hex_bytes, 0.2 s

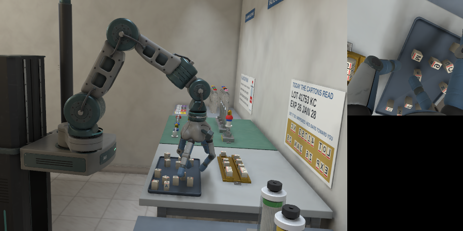R 91 370 1018, 2 100 3, -90 1 43, 27, tips 0 -23 158, 124 0 138, 0 23 157, -123 0 139. Base. Camera 437, 1 19 98, 100 -5 0

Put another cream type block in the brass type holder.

9B59CA8158007FD9CCD48800800800800800800800800800800800800800800800
